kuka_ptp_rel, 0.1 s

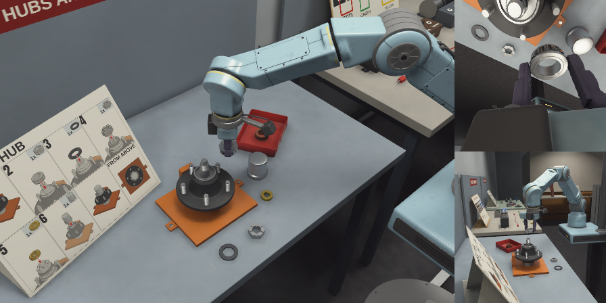R joints -49 49 -1 65 -21 79 -23, 487 477 1056, -1 -1 -100, 74 -67 0, 43. Torso joints 591. Base. Camera -83 948 1755, 56 -46 -69, -64 -77 0

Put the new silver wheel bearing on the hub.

PTP_REL {A1 -0.50, A2 2.80, A3 -0.24, A4 -6.31, A5 -1.51, A6 4.49, A7 -1.28}
GRIP(34.0)
